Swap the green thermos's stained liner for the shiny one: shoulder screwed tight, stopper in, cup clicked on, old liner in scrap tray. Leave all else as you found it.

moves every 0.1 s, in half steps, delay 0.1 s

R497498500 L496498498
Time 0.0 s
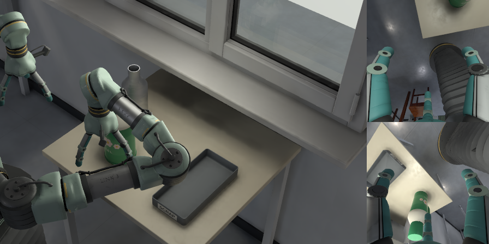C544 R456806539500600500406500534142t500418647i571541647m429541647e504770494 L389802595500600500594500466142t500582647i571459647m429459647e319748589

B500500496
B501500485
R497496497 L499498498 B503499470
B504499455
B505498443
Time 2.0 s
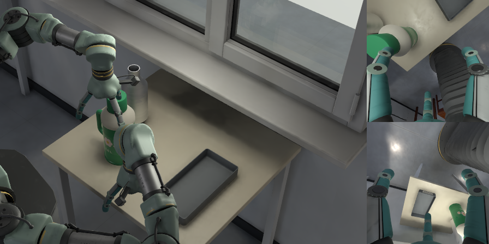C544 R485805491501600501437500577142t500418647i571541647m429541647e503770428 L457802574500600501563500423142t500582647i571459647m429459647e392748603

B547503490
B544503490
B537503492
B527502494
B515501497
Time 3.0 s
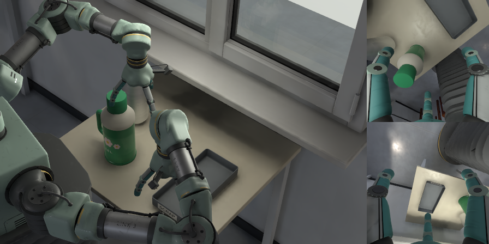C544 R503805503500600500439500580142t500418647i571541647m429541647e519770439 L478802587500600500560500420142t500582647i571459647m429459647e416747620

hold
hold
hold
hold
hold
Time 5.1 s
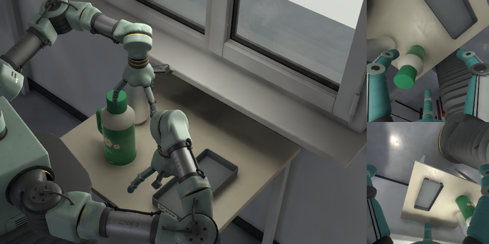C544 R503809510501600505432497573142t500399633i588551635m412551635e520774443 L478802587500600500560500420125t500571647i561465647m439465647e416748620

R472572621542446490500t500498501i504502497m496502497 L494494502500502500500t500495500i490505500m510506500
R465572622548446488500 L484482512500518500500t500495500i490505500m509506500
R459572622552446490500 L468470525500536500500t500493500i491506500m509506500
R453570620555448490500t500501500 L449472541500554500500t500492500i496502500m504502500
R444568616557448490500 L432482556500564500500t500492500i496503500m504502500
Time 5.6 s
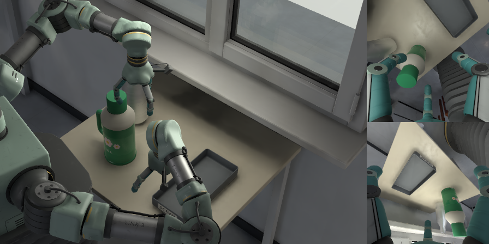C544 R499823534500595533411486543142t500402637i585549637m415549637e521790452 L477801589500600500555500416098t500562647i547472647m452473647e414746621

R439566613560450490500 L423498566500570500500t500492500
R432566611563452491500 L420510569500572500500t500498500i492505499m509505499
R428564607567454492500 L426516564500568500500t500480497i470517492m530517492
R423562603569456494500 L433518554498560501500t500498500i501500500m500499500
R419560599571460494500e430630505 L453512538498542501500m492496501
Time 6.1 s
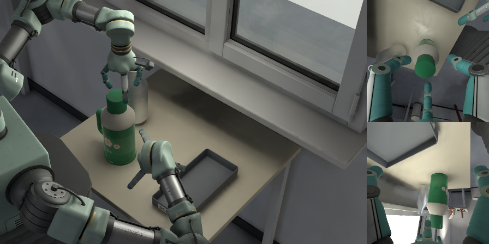C544 R487836557489576564402482504142t500403637i584549637m416549637e515813455 L464800600500600500514500401072t500550647i536479646m464479646e399745628

R415556594571462494500e424622510 Li516491503m484491503
R411554590573464496500e422612514 L488500508500510500500t500503500
R407552585572464498500e429594524
R413546574565470499500e444568533
R426538564557476501500 L499498498
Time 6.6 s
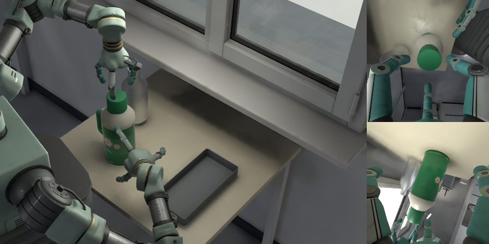C544 R470846576469541586405491470142t500403637i584549637m416549637e502836457 L458802605500600500495500400083t500550647i543476647m457475647e392746631

R451524542540486500500
R475512524
hold
hold
hold
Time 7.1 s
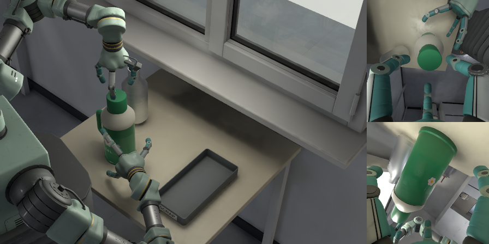C544 R461851584459518590409500459142t500403637i584549637m416549637e497840462 L458802605500600500495500400083t500550647i543476647m457475647e392746631

hold
hold
hold
R496496498 L499496498
R495494497 L497494497
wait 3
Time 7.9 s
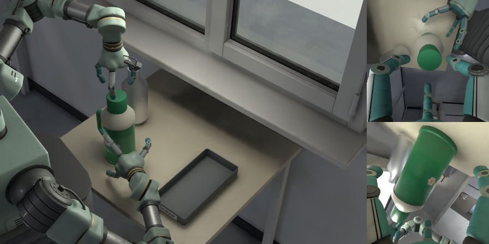C544 R460851584459517590409500459142t500403637i584549637m416549637e497841462 L458802605500600500495500400083t500550647i543476647m457475647e392745631

hold
R489504518
R480512538
R471518559
R466518568t500503503i495497504m505497504
R468514567t500504503
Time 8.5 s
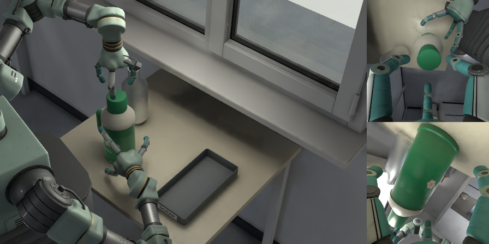C544 R458852589459517590409500458142t500403637i584549637m416549637e495843467 L458801605500600500495500400083t500550647i543476647m457475647e392745631

R470510560t500504503i495497504m505497504 L499500498
R475506551t500505504i495497504m505497504 L499508496
R478504542t500504503i495497503m505497503 L498518494
R484502530t500504502i495497503m505497503 L498524494
R490500516t500505502i495497503m505497503 L498526494
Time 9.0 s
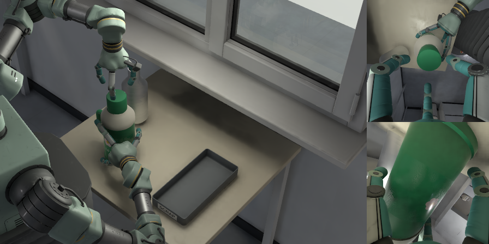C544 R453855600459517590409500458142t500410642i577545643m423545643e490846478 L458803605500600500495500400083t500550647i543476647m457475647e393746631

Rt500499499 L499524496
Ri497498502m503498502 L499524496
Ri497498502m503498502 L499522496
Ri497498502m503498502 L497522497
Ri496498501m503498501 L499522498
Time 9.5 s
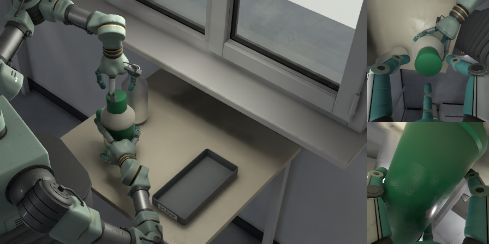C544 R452855603459517590409500459142t500410642i572541646m428542646e489846480 L458808605500600500495500400083t500550647i543476647m457475647e393749632

R499496498i495497500m505497500 L499522498
L499522498
Ri497498499m504497500 L500522497
Ri496498500m504497500 L497522497
Ri496498500m505497500 L499522496t500496500i496502500m504502500
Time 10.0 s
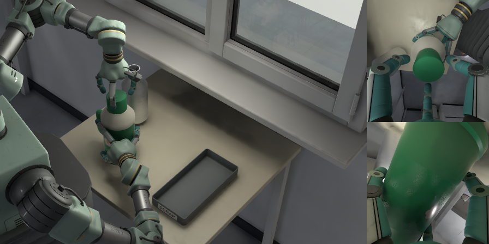C544 R452855603459517590409500459142t500409641i566538647m434538646e489846481 L458813605500600500495500400083t500550647i543476647m457475647e393752633

Ri495497500 L497520497t500495500
Rm504497500 L500520497t500495500i496502500m504502500
Ri501500500m505497500 Lt500495500i495502500m504503500
Rm505497500 Lt500495500i495502500m504503500
Rm505497500 L499502498t500495500i495503500m504503500
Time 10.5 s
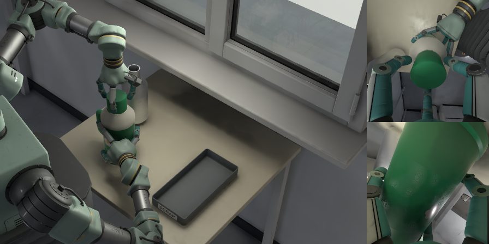C544 R452855603459517590409500459138t500409641i561536646m440535646e489846481 L458817605500600500495500400074t500545647i539478647m461477647e394755634

Rm505496500 Lt500495500i495503500m505502500
Rm505496500 Lt500495500i495503500m505502500
Rt500515506i490494502m510493501 Lt500500499i499501500m505502500
Rt500537509i467481501m531481498 Lt500501500m505503500
Rt500553507i447469492m549470488 L499498498m505503500
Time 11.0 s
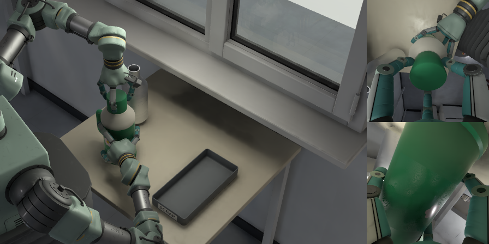C544 R452855603459517590409500459134t500411642i562536647m446533646e489846481 L458817605500600500495500400063t500540647i534480647m467481647e394755634

R496498498t500556504i446464486m551464482 L499496498m502501500
R496504498t500555502i460462487m539462483e505496503 L500486497t500484496i480512493m519511493
R496512498t500553503i476460490m526460486e505496503 L499474496t500468488i463522480m536521479
Ri483459491m522459486e503498503 L500462497t500458480i453527466m546527464
R495512497i485458492m521458487 L500448497i454527467
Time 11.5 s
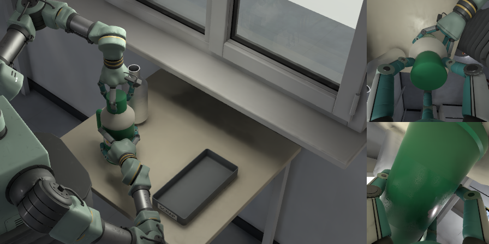C544 R453855603459518590409501458101t500418644i530537647m470535646e490846481 L458817605500600500495500400058t500539646i532481647m471483647e394755634

Rt500553504i487457492m521457487 L500430497t500461481i454527468m545526466
Ri489457492m520457487 L493416498500502500500
Ri492456492m519457487 L459418504500506500500
Ri494455492m518456487 L418436509500512500500
Ri495454493m517455488 L381478515500518500500
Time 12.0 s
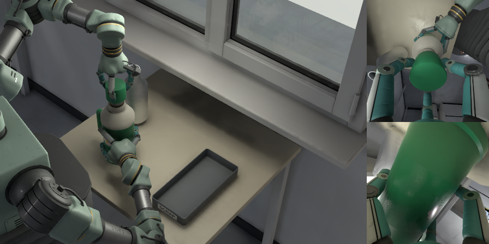C544 R452856603459517589409501458102t500416643i529536647m468534646e490845481 L457804605500600500494500400056t500538646i532481646m472483646e392747632

Rt499554505i497453493m516455488 L364518517500520500500
Rt499554505i498453493m515454488 L364558517500522500500
L374586516498520501500
L390608513498520501500
R495506497 L403622510500520503500
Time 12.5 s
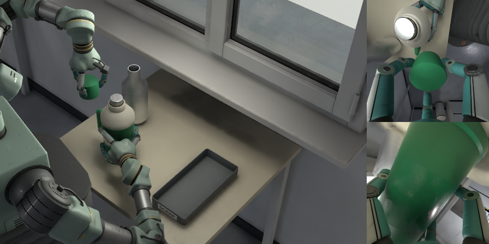C544 R452856603459517590409501458103t500416643i530537648m468534647e490845481 L433807608501600500482500402056t500538646i532481646m472483646e369751637

R495504497t499554505i498454493m516454487 L419634507501522502500
L433642505500522500500
R495502497t499554505 L444646503500522500500
R495502497500502503500t499554505m517454487 L456650501500522500500
Rt499554504 L466652500500522500500
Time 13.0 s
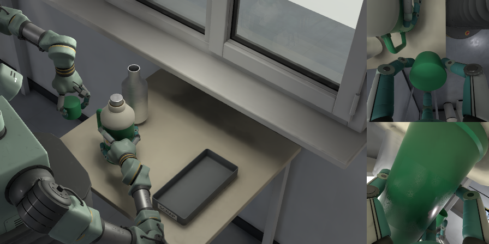C544 R452856603459518589409501458103t500416643i530537648m468534647e490845481 L418833610500600500468500405056t500538646i532481646m472483646e355766640

Rt499554504i498454493 L476654500500520500500
Rt499554504 L483646499500520500500
Rt498553504m517454486 L489634499500516500500
Rt498553504 L493608498502512499500
Rt498553504m518454486 L496578498
